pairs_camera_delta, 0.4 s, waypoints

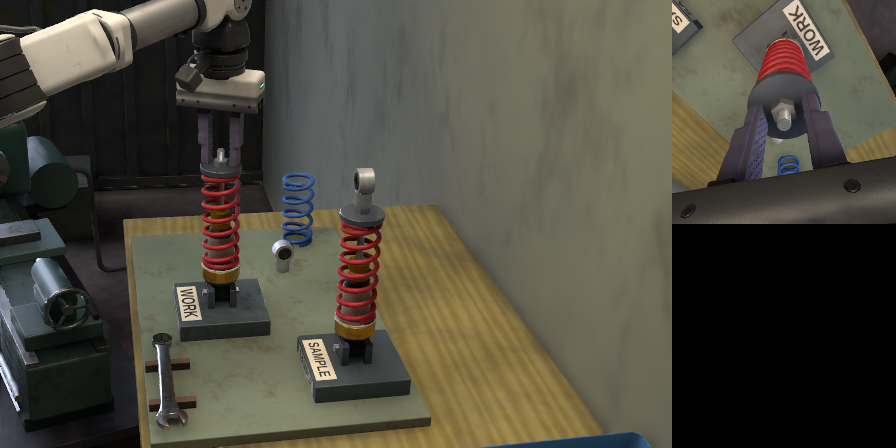R -160 -95 1408, -5 91 42, -98 -12 15, 29. Base. Camera 798, 5 -90 -43

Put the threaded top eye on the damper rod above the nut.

position x=+0 y=-7 z=-2 rotation rx=-0.1 ry=-1.2 rz=-0.4 grip=+6 | base forward=+0 left=+0 turn_left=+0.0
